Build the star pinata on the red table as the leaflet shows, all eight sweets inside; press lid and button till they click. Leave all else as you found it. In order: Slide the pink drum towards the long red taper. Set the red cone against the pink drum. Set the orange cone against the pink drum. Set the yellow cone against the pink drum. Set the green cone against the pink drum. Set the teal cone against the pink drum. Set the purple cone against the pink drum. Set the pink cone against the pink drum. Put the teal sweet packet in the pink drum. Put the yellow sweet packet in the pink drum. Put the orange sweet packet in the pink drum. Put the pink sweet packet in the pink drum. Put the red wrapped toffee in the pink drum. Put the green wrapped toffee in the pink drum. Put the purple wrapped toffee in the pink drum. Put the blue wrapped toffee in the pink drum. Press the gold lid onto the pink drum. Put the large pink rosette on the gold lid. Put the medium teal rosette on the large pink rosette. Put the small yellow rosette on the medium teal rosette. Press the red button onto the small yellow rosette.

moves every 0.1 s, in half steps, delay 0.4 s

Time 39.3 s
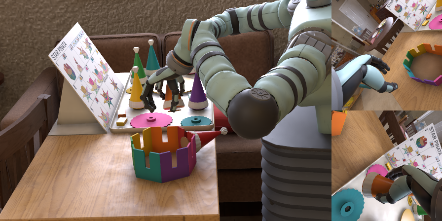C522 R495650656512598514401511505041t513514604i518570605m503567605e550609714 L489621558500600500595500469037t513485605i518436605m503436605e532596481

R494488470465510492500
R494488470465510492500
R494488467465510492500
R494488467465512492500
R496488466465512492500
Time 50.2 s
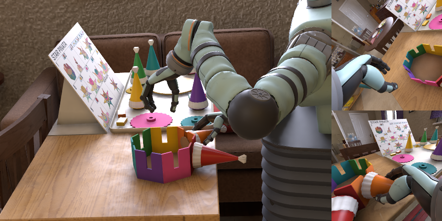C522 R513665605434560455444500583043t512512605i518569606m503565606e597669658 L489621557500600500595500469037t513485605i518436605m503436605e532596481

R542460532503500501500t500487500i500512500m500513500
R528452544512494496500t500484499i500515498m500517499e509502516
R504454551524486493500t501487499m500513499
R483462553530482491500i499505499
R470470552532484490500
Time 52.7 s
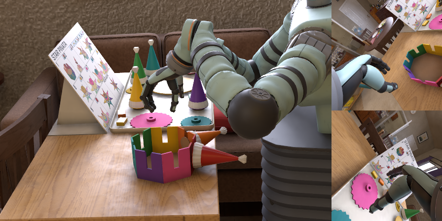C522 R489648657475593527404473506081t513491604i518587604m503588605e564650694 L489621557500600500595500469037t513485605i518436605m503436605e532596481

R465494544530482491500
R463496545530482491500
R462498543530482491500
R465500544530484491500
R470504538523488494500
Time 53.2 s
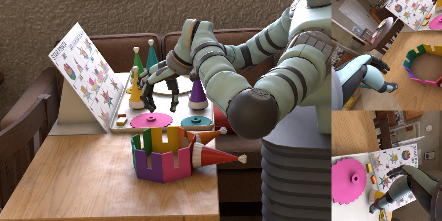C522 R480647669477584550403484482081t513491604i518587604m503588605e559638704 L489621558500600500595500469037t513485605i518436605m503436605e532596481

R481506528514490495500
R491502516508494497500
hold
R503498501
hold
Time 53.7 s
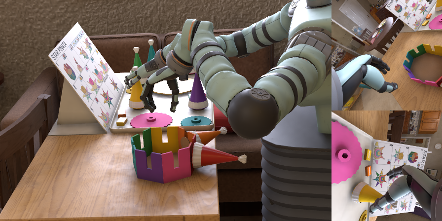C522 R470648681475571566406499466081t513491604i518587604m503588605e556628709 L489621558500600500595500469037t513485605i518436605m503436605e532596481

R502502503t500505501i500495501m500497500
R494522523t500511501i500489501m500491500e507496510
R486544544t499514500i500486500m500487500e513496515
R483552553498500501500t499511500i500488500m500487500
R485548552t500510500i500489500m500488500
R490534538t500512500i500487500m500488500
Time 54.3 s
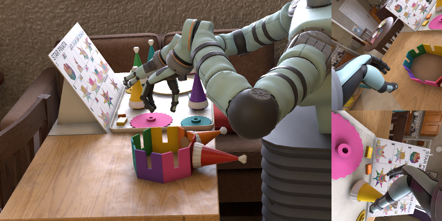C522 R469649682475569568406500465081t513492604i518586605m503587605e556627710 L489621557500600500595500469037t513485605i518436605m503436605e533596481

R495518521t500513500i500488500m500488500
R498506508t500504500i500499500
Rt502505500i500497500m500502500
Rt503511499i500493499m500502500
Rt503516497i500490498m500500499
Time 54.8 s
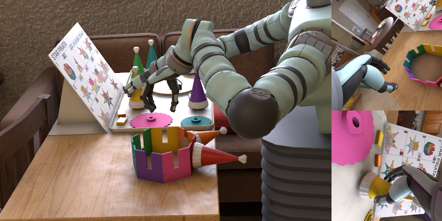C522 R464662695475570567406500465043t512510605i517566605m503566605e559627713 L489621558500600500595500469037t513485605i518436605m503436605e533596481

Rt503515498m500498499
Rt504517497i500488498m500495499
Rm500496499
hold
R503498501499502498500
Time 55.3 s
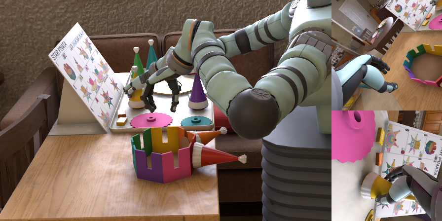C522 R464662695474569567406500465041t511512604i517566605m503565605e559627713 L489621557500600500595500469037t513485605i518436605m503436605e532596481

R506478491492504496500
R512456479484508494500
R518450463474512491500
R524456450470514489500
R523464445469514487500
R520470445466514487500e476494483
R520474448466516487500
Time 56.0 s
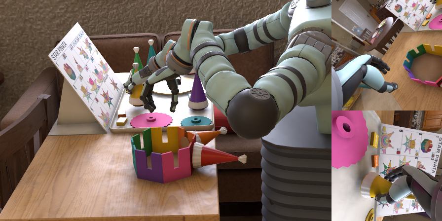C522 R466657692480576562405500469040t513512604i518566605m503564605e558626713 L489621558500600500595500469037t513485605i518436605m503436605e532596481

R520478448466516487500
R518480449468514486500
R517482451468514486500
R516482453466516487500
R517484451466516487500t501515498i500487498
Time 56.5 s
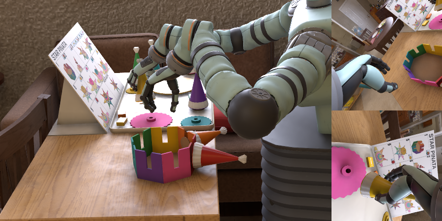C522 R471650677497593537402504482040t514512604i518566605m503564605e553625709 L489621558500600500595500469037t513485605i518436605m503436605e532596481

R516486453468514488500
R516486453468514488500
R516486453466514487500
R516488453466514487500
R517490451468516488500
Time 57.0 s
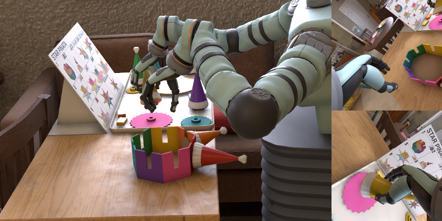C522 R476646662512599507401513494040t514512604i518566605m503564605e549625705 L489621557500600500595500469037t513485605i518436605m503436605e532596481

R516490450468516488500
R516490450468514486500
R518492449466514487500
R518492446468514488500
R520492445468514488500e504526478
